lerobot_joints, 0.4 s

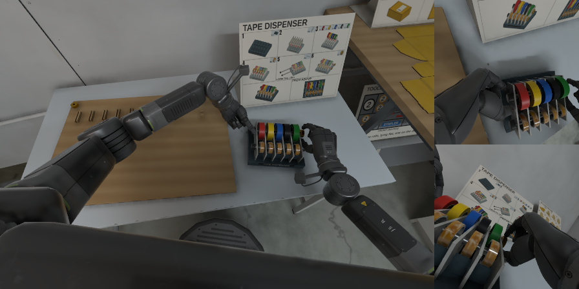R joints -3 46 -29 110 -58 -25 103, 473 -240 63, 70 17 -69, 70 3 71, 17, tips 15 24 124, 15 70 126, 6 43 74, -10 40 66, -22 39 59. L joints 53 16 -62 74 71 -68 76, 475 -63 63, -50 -69 -52, -70 -4 72, 15, tips 15 -26 124, 15 -68 126, 6 -44 74, -10 -40 66, -22 -39 59. Torso joints 297. Base. Head 7 58. Camera 77 7 621, 50 7 -87, 12 -99 -1
{"right_j1.pos": -3.2, "right_j2.pos": 45.6, "right_j3.pos": -29.1, "right_j4.pos": 109.7, "right_j5.pos": -58.2, "right_j6.pos": -25.3, "right_j7.pos": 103.4, "right_grip.pos": 18, "right_thumb_x.pos": 14.9, "right_thumb_y.pos": 24.2, "right_thumb_z.pos": 124.2, "right_index_x.pos": 15.1, "right_index_y.pos": 70.0, "right_index_z.pos": 125.5, "right_middle_x.pos": 6.5, "right_middle_y.pos": 43.3, "right_middle_z.pos": 74.2, "right_ring_x.pos": -9.8, "right_ring_y.pos": 40.2, "right_ring_z.pos": 65.6, "right_little_x.pos": -21.6, "right_little_y.pos": 39.5, "right_little_z.pos": 59.2, "left_j1.pos": 53.2, "left_j2.pos": 15.5, "left_j3.pos": -61.8, "left_j4.pos": 73.8, "left_j5.pos": 71.4, "left_j6.pos": -68.1, "left_j7.pos": 75.7, "left_grip.pos": 15, "left_thumb_x.pos": 15.4, "left_thumb_y.pos": -26.3, "left_thumb_z.pos": 124.2, "left_index_x.pos": 15.0, "left_index_y.pos": -68.0, "left_index_z.pos": 125.6, "left_middle_x.pos": 5.8, "left_middle_y.pos": -43.8, "left_middle_z.pos": 74.0, "left_ring_x.pos": -9.9, "left_ring_y.pos": -40.0, "left_ring_z.pos": 65.8, "left_little_x.pos": -21.7, "left_little_y.pos": -39.3, "left_little_z.pos": 59.1, "t1.pos": 296.8, "forward.pos": 0.0, "left.pos": 0.0, "turn_left.pos": 0.0, "pan.pos": 7.2, "tilt.pos": 57.8}

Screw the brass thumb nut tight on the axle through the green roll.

{"right_j1.pos": -3.0, "right_j2.pos": 45.4, "right_j3.pos": -29.3, "right_j4.pos": 109.6, "right_j5.pos": -58.1, "right_j6.pos": -25.5, "right_j7.pos": 103.2, "right_grip.pos": 13, "right_thumb_x.pos": 14.9, "right_thumb_y.pos": 29.2, "right_thumb_z.pos": 124.2, "right_index_x.pos": 15.1, "right_index_y.pos": 65.0, "right_index_z.pos": 125.5, "right_middle_x.pos": 6.4, "right_middle_y.pos": 43.4, "right_middle_z.pos": 74.5, "right_ring_x.pos": -9.8, "right_ring_y.pos": 40.2, "right_ring_z.pos": 65.7, "right_little_x.pos": -20.8, "right_little_y.pos": 39.5, "right_little_z.pos": 59.3, "left_j1.pos": 53.2, "left_j2.pos": 15.6, "left_j3.pos": -61.7, "left_j4.pos": 73.7, "left_j5.pos": 71.4, "left_j6.pos": -68.0, "left_j7.pos": 75.5, "left_grip.pos": 10, "left_thumb_x.pos": 14.4, "left_thumb_y.pos": -30.3, "left_thumb_z.pos": 124.2, "left_index_x.pos": 15.0, "left_index_y.pos": -62.0, "left_index_z.pos": 125.6, "left_middle_x.pos": 5.7, "left_middle_y.pos": -44.0, "left_middle_z.pos": 74.4, "left_ring_x.pos": -9.9, "left_ring_y.pos": -39.9, "left_ring_z.pos": 65.9, "left_little_x.pos": -21.5, "left_little_y.pos": -39.3, "left_little_z.pos": 59.2, "t1.pos": 296.8, "forward.pos": 0.0, "left.pos": 0.0, "turn_left.pos": 0.0, "pan.pos": 7.0, "tilt.pos": 57.8}
